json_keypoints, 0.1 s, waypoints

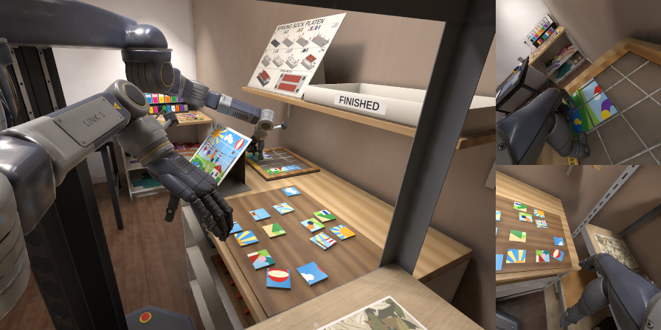R 343 -80 174, 0 0 -100, 100 0 0, 96, tips 15 -12 123, 21 106 124, 4 106 125, -13 107 122, -28 104 102. L 287 665 20, 0 0 -100, 62 -79 0, 31, tips 16 -16 108, 16 -79 109, 6 -45 64, -10 -42 58, -22 -41 53. Base. Camera 535 -444 458, -23 89 -39, 97 26 1
{"right": {"points": [343.6, -79.9, 294.4, 285.3, -80.0, 174.5, 401.3, -79.9, 174.2], "thumb": [15.0, -12.0, 123.1], "index": [21.1, 105.7, 124.2], "middle": [3.9, 106.3, 125.3], "ring": [-12.5, 106.7, 121.6], "little": [-28.1, 104.4, 102.2]}, "left": {"points": [287.0, 665.7, 139.7, 302.5, 645.0, 19.7, 270.8, 685.5, 19.7], "thumb": [15.6, -15.5, 107.8], "index": [15.7, -79.4, 109.4], "middle": [6.2, -44.6, 64.1], "ring": [-9.8, -42.0, 57.9], "little": [-21.6, -40.6, 52.6]}, "base": [0.0, 0.0, 0.000]}

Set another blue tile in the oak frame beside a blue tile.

{"right": {"points": [343.4, -80.6, 294.3, 285.2, -80.6, 174.4, 401.2, -80.6, 174.3]}, "left": {"points": [292.8, 659.7, 146.6, 309.3, 637.9, 26.6, 275.4, 681.7, 26.7], "thumb": [15.0, -11.6, 111.1], "index": [15.3, -81.9, 113.0], "middle": [6.2, -44.6, 70.1], "ring": [-9.8, -42.0, 59.9], "little": [-21.6, -40.6, 54.6]}, "base": [0.3, 0.1, 0.000]}
